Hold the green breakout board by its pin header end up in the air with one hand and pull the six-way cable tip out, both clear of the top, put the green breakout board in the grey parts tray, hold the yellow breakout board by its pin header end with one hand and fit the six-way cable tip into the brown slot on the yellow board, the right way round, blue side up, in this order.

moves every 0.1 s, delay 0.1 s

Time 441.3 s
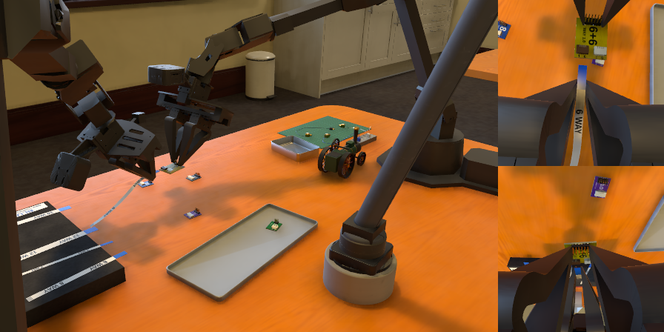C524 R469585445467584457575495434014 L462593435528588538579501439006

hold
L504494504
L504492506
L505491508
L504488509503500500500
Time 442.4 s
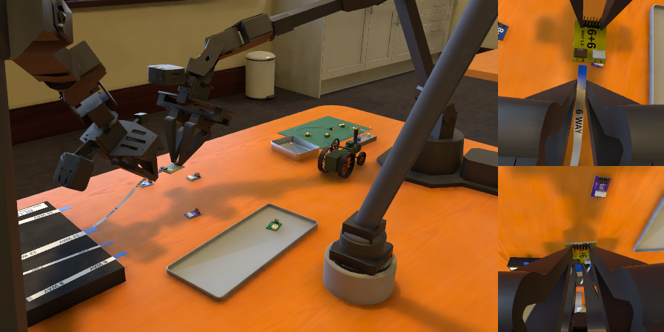C524 R469585445467584457575495434014 L463593436528588538579501439006

L503488510
L503489510503500499500
hold
hold
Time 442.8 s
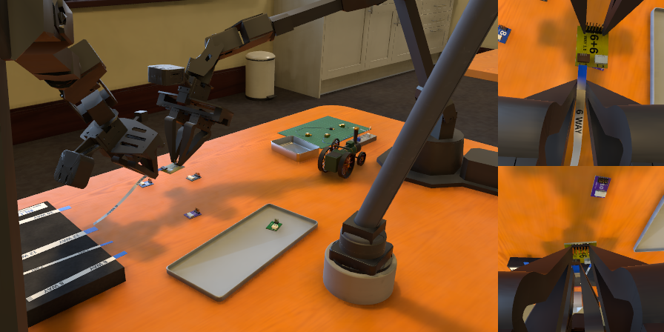C524 R469585445467584457575495434014 L463592438528588538579501439006

L503490506503500500500
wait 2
L503490506505504502500
L503490506506508503500
L504490507
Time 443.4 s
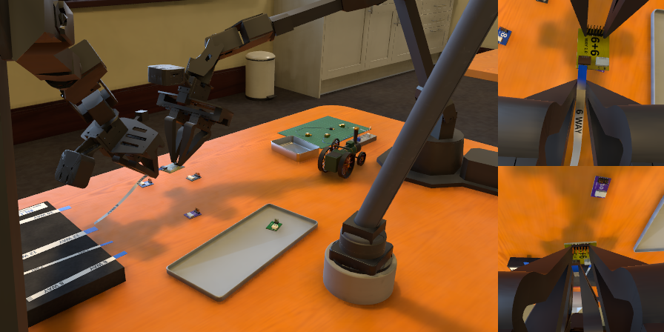C524 R469585445467584457575495434014 L463592438528588539578503437006

L505490507
L506490509
L506489510
hold
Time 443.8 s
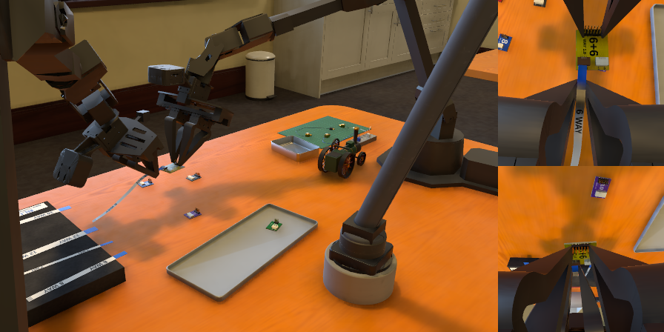C524 R469586445467584457575496434014 L463592439528588539575504435006

L507489508
L507489507503501500500
R497488494 L507489507
hold
L509489509503499499500
L511489511502498498500
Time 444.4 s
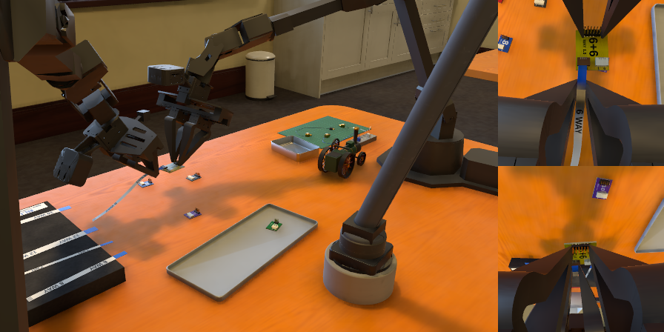C524 R469586446467584457574496433014 L463592439528588539575505435006

L514489514502497498500
L516488516502496498500
L519488516502497498500
L520488515
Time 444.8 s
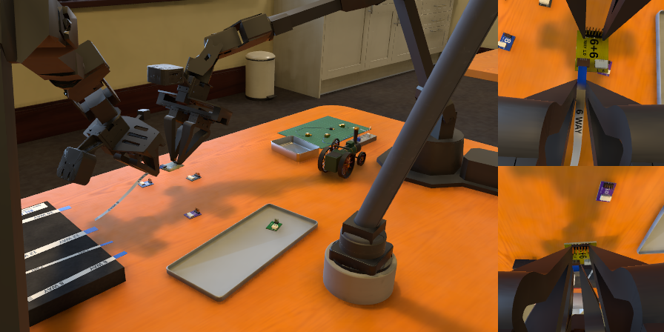C524 R468586448466584458574496433015 L463592441527588539580502439006

L522487514503500498500
L522487513
hold
L520487509
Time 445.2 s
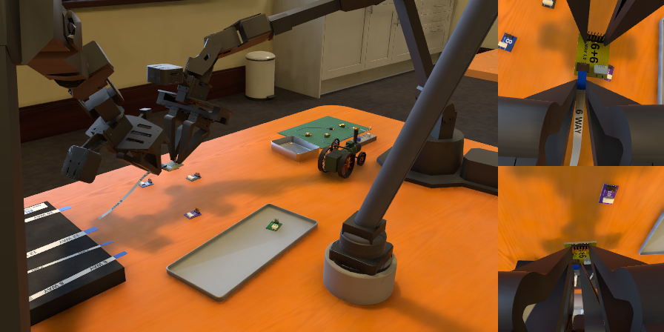C524 R468586449466584458573496432015 L463593443527588538581501441006

L517487503
L512486497
L508484491
L503481488505502499500
L500479491
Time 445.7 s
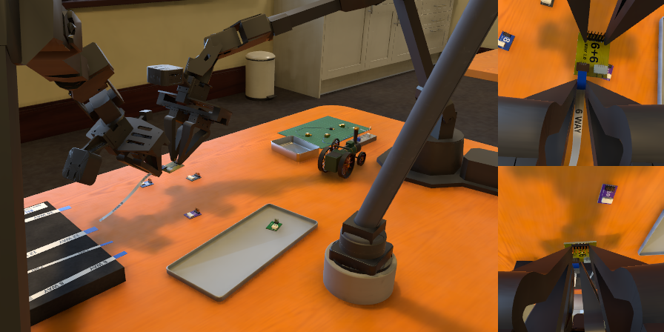C524 R469586447467584458574496433015 L464593441528588538580501440006

L497479495
hold
hold
hold
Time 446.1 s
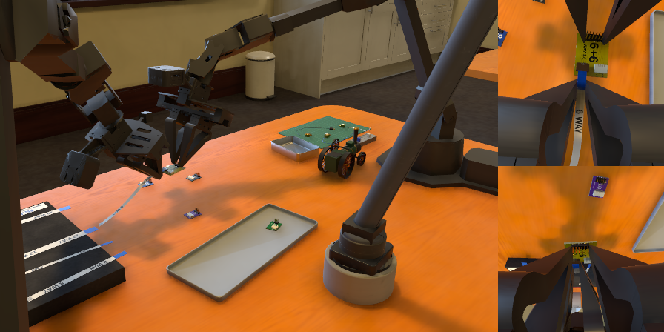C524 R469586444467584457575495434015 L465593438529588538579500439006

hold
L496481503505499500516
hold
hold
hold
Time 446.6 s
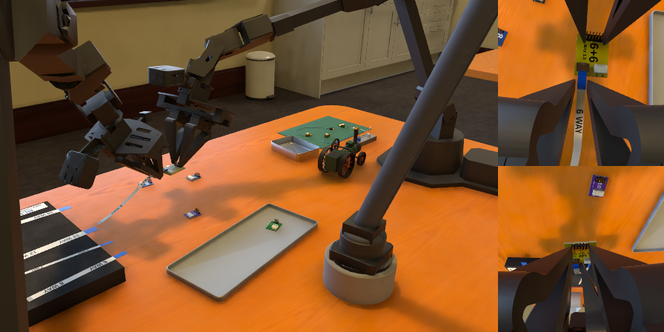C524 R469586444467584456575495434014 L464592438529588539580501440019

hold
hold
L493474498
L486457489503499500500
L482449485
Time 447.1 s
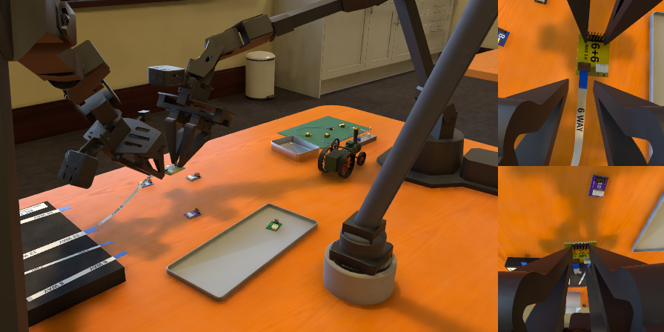C524 R469586444467584456575495434014 L464591438529588539580501440022

L484456488
hold
hold
hold
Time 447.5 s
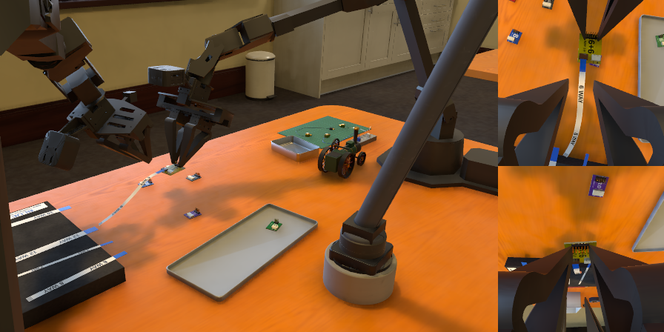C524 R469586444467584456575495434014 L460583434528588539580501440022

R494500510499502502500
R491513520499503502500
R488529532499505501500
R486541539499507501500
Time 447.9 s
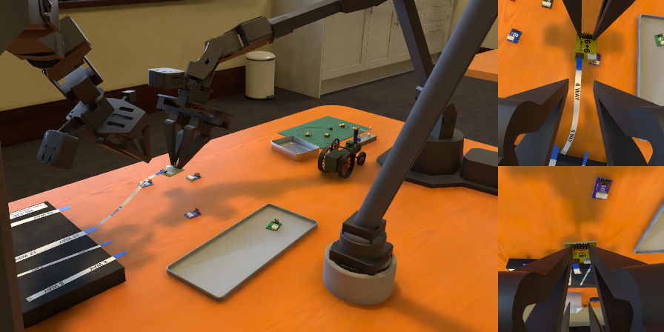C524 R468590447466584457574495433014 L460583434529588538580500440022

R487542534499507501500
R490539524
R493529512500503502500
R496519504
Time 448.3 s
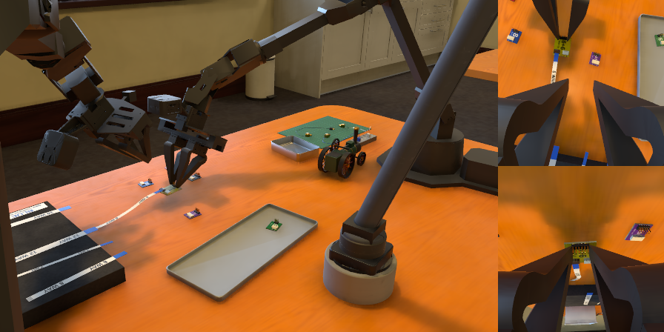C524 R465604457464584459570495429014 L460583434529588538580500440022

R497509501
R498503501
R498499500
R498497500499500501510
